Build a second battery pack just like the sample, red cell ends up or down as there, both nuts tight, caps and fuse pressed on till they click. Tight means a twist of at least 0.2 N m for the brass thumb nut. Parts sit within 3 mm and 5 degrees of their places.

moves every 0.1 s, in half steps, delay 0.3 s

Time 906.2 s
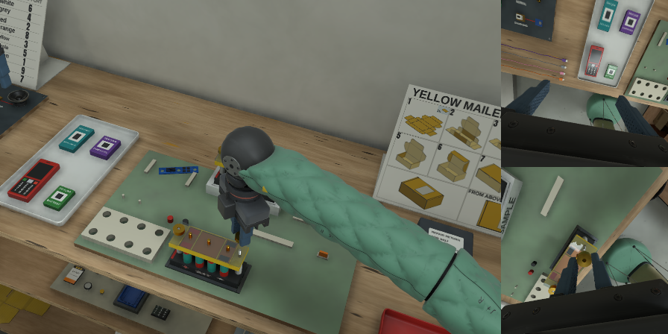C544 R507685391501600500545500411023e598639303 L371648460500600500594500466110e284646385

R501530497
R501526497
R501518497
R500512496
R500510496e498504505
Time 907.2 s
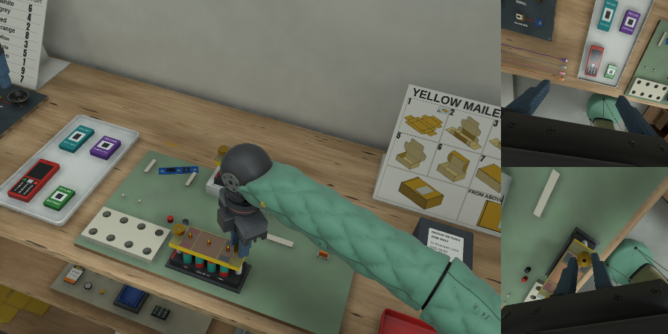C544 R507694391500600500545500411023e598643303 L371648459500600500594500466110e284646385

R501498497
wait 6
R501500497500546500500
R501500497500592500500e496494506
R501500497500610500500
R501500497500612500500e494490507
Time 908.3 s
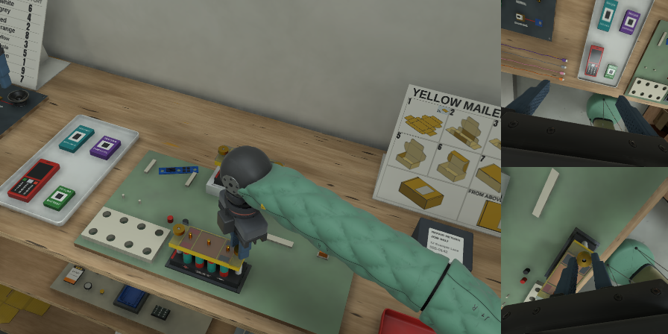C544 R507695391500600500545500411023e598643303 L371648459500600500594500466110e284646385

R501500497500612500500
R500500496500612500500e492488508
R500500496500610500500
R500500496500602500500
R500500496500568500500e494492507
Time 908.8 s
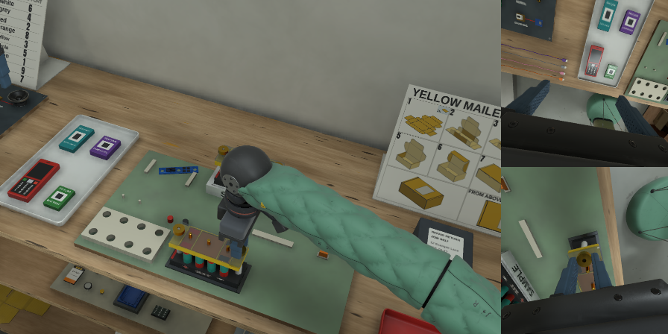C544 R507695391500600500443500418023e598639303 L371648459500600500594500466110e284646385

R500500496500518500515
R500500496500458500506
R500500496498410501500
R501500497498392501500e498520512
R501498497500390500500
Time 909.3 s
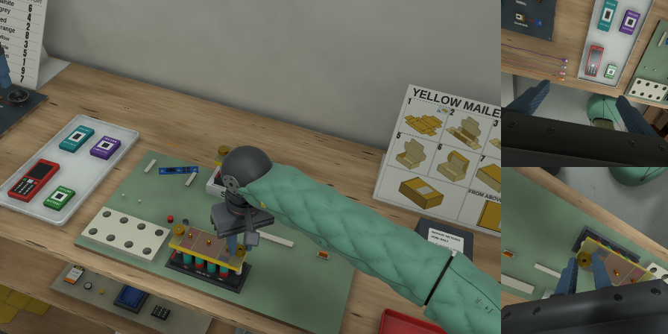C544 R507695391500600500407500463023e597636302 L371648459500600500594500466110e284646385

R501498497500388500500
R501498497500388500500e498522512
R501498497501390502500
R501498497500396500500e498516510
R501500497500434500500
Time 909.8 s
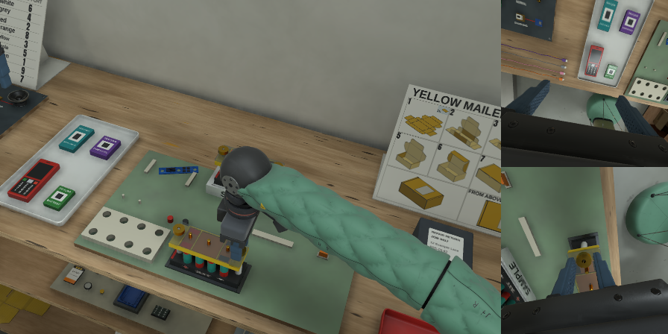C544 R507696391501600499476500403029e598641303 L371648459500600500594500466110e284646385

R499498498500484500488
R501498497500544500500
R501496497500588500500e494492507
R501496497500608500500
R501496497500610500500
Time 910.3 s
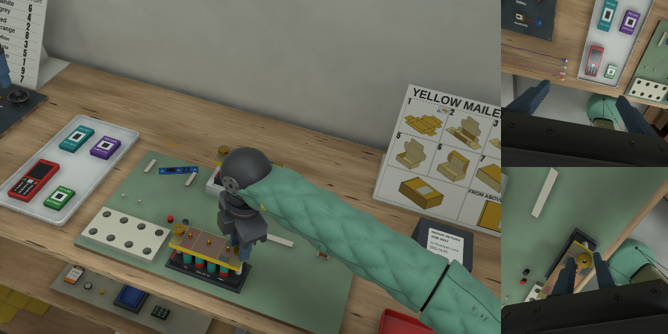C544 R507696391500600500543500410029e598644304 L371648460500600500594500466110e284646385

R501496497500612500500e495484504
R500496496500614500491
R500498496500610500500
R500498496500604500500
R500498496500566500500e494492507
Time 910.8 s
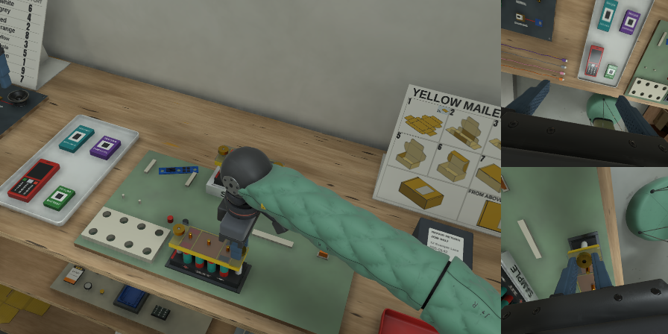C544 R507696391500600500452500412023e598640303 L371648460500600500594500466110e284646385

R500498496500516500514
R500498496497458499506
R500498496497412499500
R501498497498390501500e498520512
R501498497501388502500
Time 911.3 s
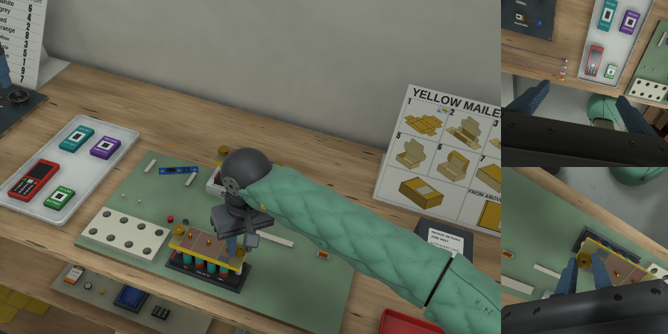C544 R507696391500600501407500463023e598637302 L371648460500600500594500466110e284646385

R501496497501388502500
R501498497500388500500e497520512
R501498497500390500500
R501498497500398500500
R501498497500436500500
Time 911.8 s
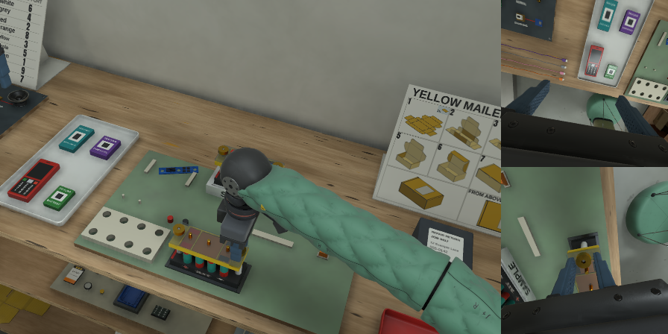C544 R507696391500600500476500403029e598642303 L371648459500600500594500466110e284646385

R501496497500486500488e495500509
R501498497500544500500
R501498497500588500500
R501498497500606500500e494490507
R501498497500610500500
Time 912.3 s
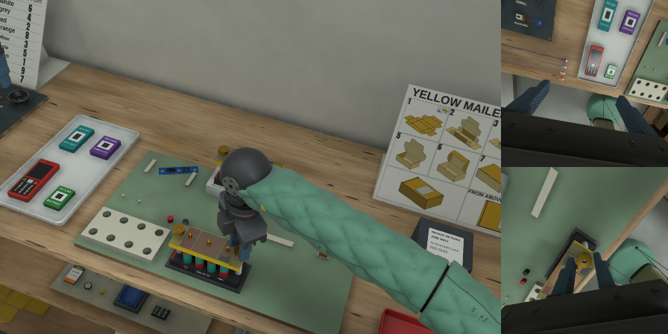C544 R507696391500600500543500410029e598644304 L371648460500600500594500466110e284646385

R501498497500610500500
R500498496500612500492e495488504
R500498496500610500500
R500498496500604500500
R500498496500566500500
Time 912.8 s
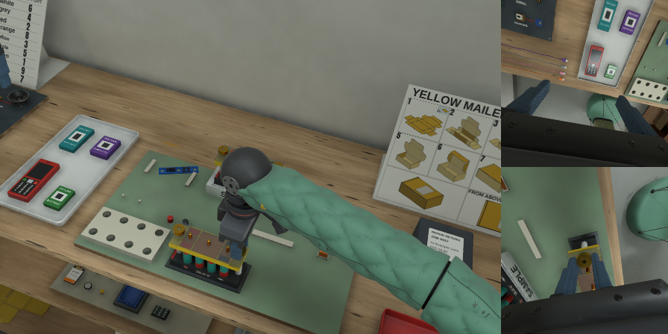C544 R507696391500600500452500412023e598641303 L371648459500600500594500466110e284646385

R500498496500518500515e493496509
R500498496498458501507
R500498496498412501500
R501498497500392500500e498522512
R502498499500386500500
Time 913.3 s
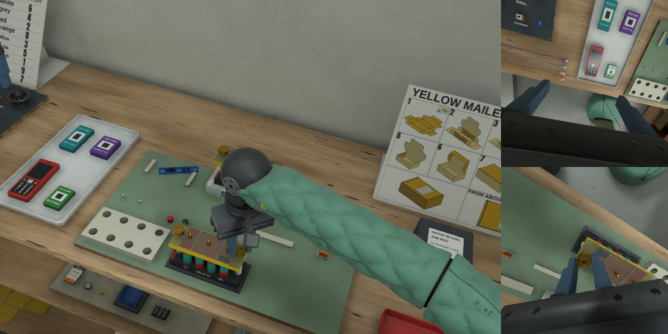C544 R507696391500600500407500463023e598637302 L371648460500600500594500466110e284646385

R501498497500388500500e500518509
R501498497500390500500
R501496497500390500500
R501498497500396500500e498516510
R501498497500434500500
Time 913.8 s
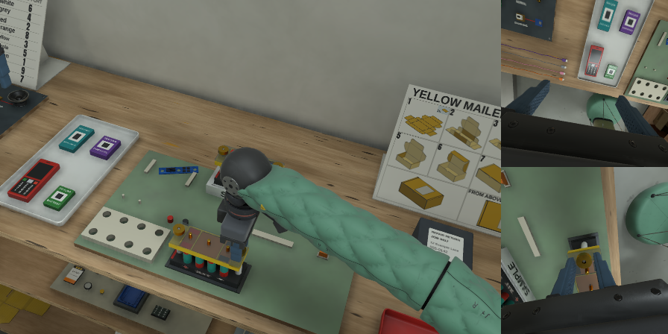C544 R507696391500600500476500403030e598641303 L371648460500600500594500466110e284646385

R501496497500486500487
R501498497500544500500
R501498497500588500500
R501498497500608500500e494490507
R501498497500612500500
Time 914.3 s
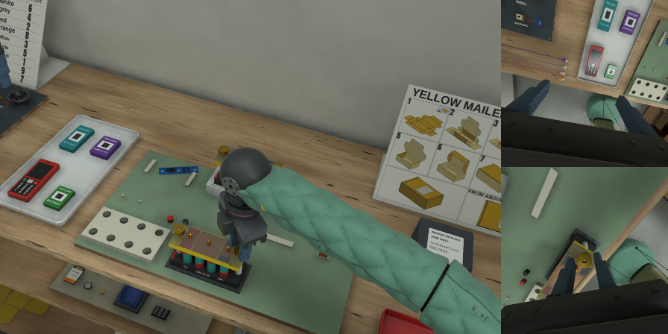C544 R507696391501600500543500410030e598644304 L371648459500600500594500466110e284646385

R501498497500612500493
R500498496500612500504e492488508
R500498496500610500500
R500498496500604500500
R500498496500566500500
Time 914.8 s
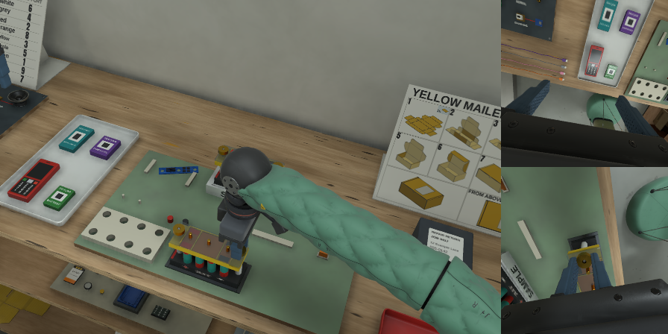C544 R507696391500600499451500413022e598641303 L371648459500600500594500466110e284646385

R500498496500516500514e493496509
R500498496500458500508
R501496497500412500500
R501498497498392501500e496522515
R501498497498388501500
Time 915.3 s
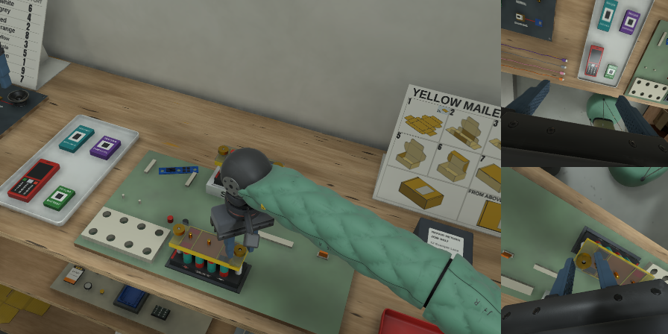C544 R507696391500600500407500462036e598638303 L371648459500600500594500466110e284646385

R501498497500390500500e497520512
R501498497500388500500
R501496497501386502500e498518510
R501498497501396502500
R501498497500434500500
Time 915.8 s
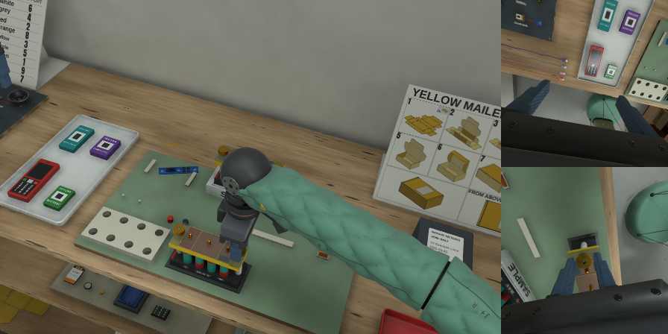C544 R507697391500600499475499403030e598641303 L371648460500600500594500466110e284646385

hold
hold
R501498497500500500500
hold
hold
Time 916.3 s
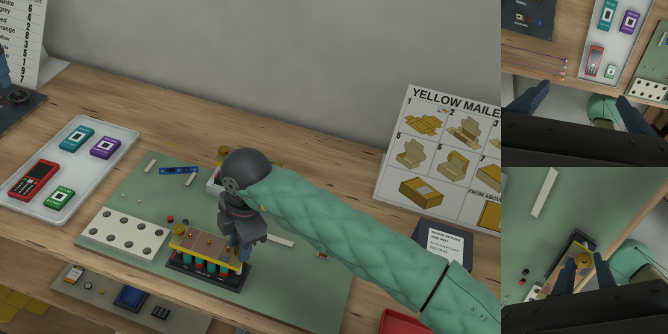C544 R507696391500600499545499411030e598644304 L371648460500600500594500466110e284646385

R501496497500546500487
R501496497500594500500e497490503
R501498497502612499500
R501498497502612499500
R501498497500610500500e492488508
R501498497500610500493
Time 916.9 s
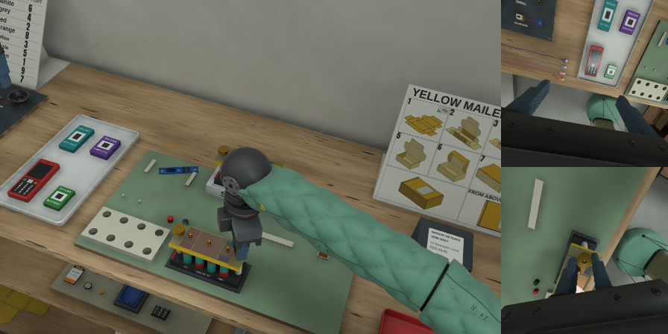C544 R507696391500600499513499401022e598643304 L371648460500600500594500466110e284646385

R500498496502610499504
R500498496502604499500e492488508
R500498496500564500500
R500498496499518498514
R500498496499458498508
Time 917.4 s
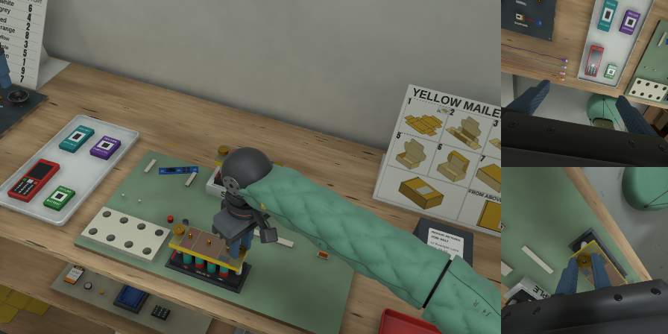C544 R507696391500600500420500440022e598639303 L371648460500600500594500466110e284646385

R501498497498410501500
R502498499498392501500e498520512
R502496499501390502500
R501496497501390502500e498518510
R500496496500390500500
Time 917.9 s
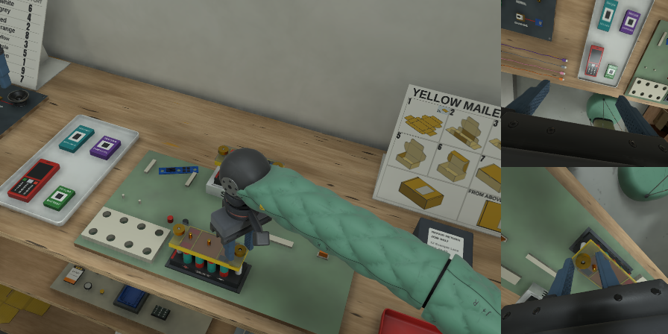C544 R507697391501600499424500435030e598639303 L371648459500600500594500466110e284646385

R499494498500390500500
R501496497500396500500e495518513
R501498497500436500500
R501496497500484500487
R501498497500544500500
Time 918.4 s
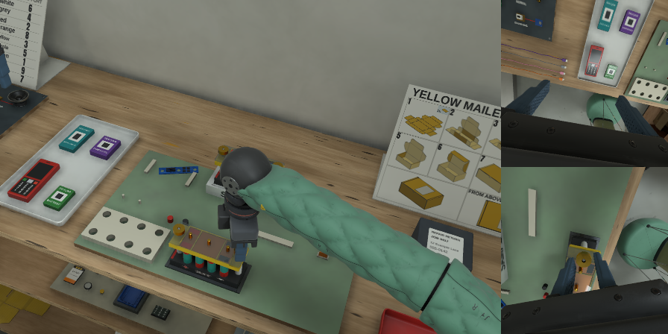C544 R507696391500600500518500402030e598643304 L371648459500600500594500466110e284646385

R501498497500588500500e494490507
R501498497500608500500
R501498497500612500500
R501498497500612500493e492488508
R500498496500612500504
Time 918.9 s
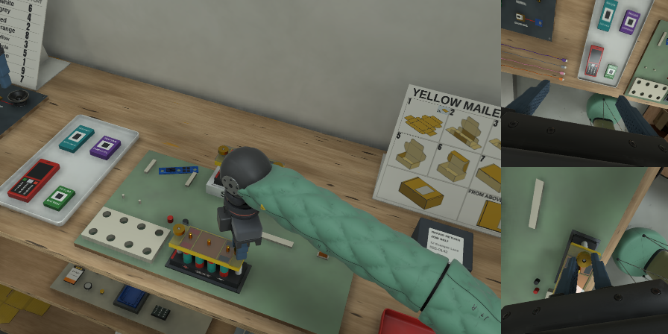C544 R507696391500600499502499400022e598642303 L371648459500600500594500466110e284646385

R500498496500610500500
R500498496500604500500e492488508
R500498496500566500500
R500498496500516500514
R500498496498458501508
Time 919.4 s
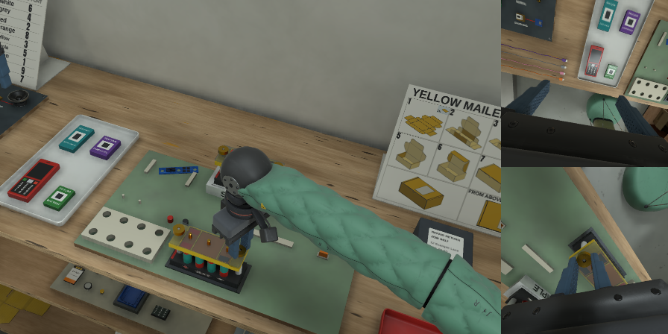C544 R507696391500600500421500439022e598639303 L371648460500600500594500466110e284646385

R501498497498412501500
R502500499500392500500e498520512
R501498497500390500500
R500496496500388500500
R501498497500390500500e500520509
